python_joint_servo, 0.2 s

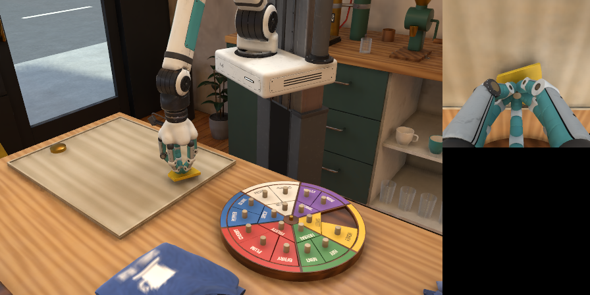R joints -31 34 117 0 29 -118, 456 242 47, 0 0 -100, -85 52 0, 7, tips 0 -11 146, 12 -4 147, 7 10 146, -6 9 147, -10 -3 147. Torso joints 758. Base. Camera 803 1179 637, -40 -79 -47, -88 47 -3
arm.servo_j([-0.546, 0.600, 2.037, 0.004, 0.500, -2.051])
arm.gripper.move(0.007)
arm.move_thumb(0.000, -0.011, 0.146)
arm.move_index(0.012, -0.004, 0.147)
arm.move_middle(0.007, 0.010, 0.146)
arm.move_ring(-0.006, 0.009, 0.147)
arm.move_little(-0.010, -0.003, 0.147)
torso.move(0.758)
base.move(0.000, 0.000, 0.000)

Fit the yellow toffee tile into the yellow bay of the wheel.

arm.servo_j([-0.558, 0.550, 2.045, 0.002, 0.543, -2.029])
arm.gripper.move(0.000)
arm.move_thumb(0.000, 0.002, 0.139)
arm.move_index(-0.007, 0.003, 0.134)
arm.move_middle(-0.004, -0.005, 0.135)
arm.move_ring(0.006, -0.008, 0.134)
arm.move_little(0.008, 0.002, 0.134)
